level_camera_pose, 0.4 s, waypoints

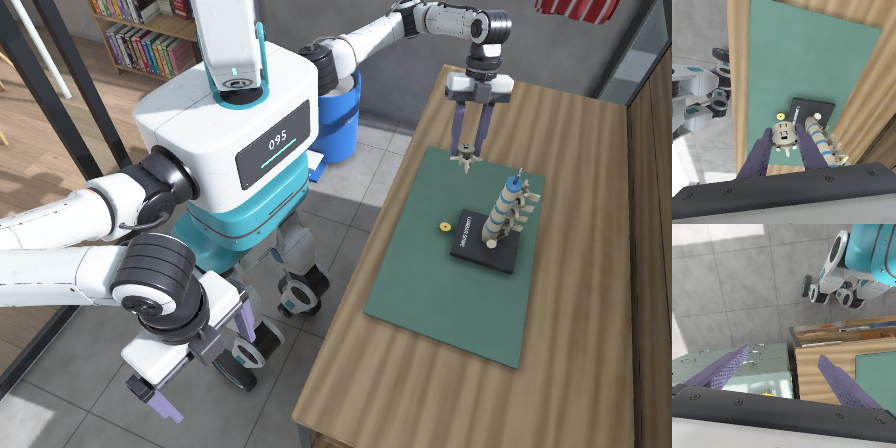R -161 609 210, 0 100 0, 60 0 80, 128. L 311 683 747, -1 94 -33, 100 -1 -6, 41. Base. Camera 889, 2 79 61, 100 -2 0
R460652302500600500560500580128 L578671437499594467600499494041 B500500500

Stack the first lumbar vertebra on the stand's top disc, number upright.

L584651426519595475580500560035
